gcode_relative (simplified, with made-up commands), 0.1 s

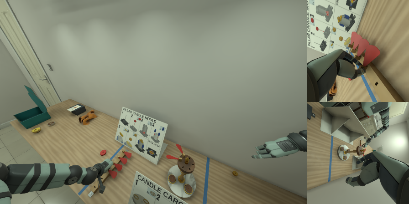R 442 -436 321, 35 11 -93, -28 96 1, 33, tips 13 7 104, 13 71 105, 5 36 62, -9 34 55. L 459 325 42, 15 30 -94, -91 41 -1, 2, tips 12 -29 104, 13 -50 105, 6 -36 62, -8 -34 55. Base. Camera 144 7 748, 86 7 -51, 8 -100 0

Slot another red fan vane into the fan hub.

T1 G91 G1 X0.0 Y0.0 Z0.0 A0.0 B0.0 C0.0 S33.9
T2 G91 G1 X0.0 Y0.0 Z0.0 A0.0 B0.0 C0.0 S0.0
T2 M100 (thumb) -0.5 -1.7 0.0
T2 M100 (index) 0.2 2.1 0.1
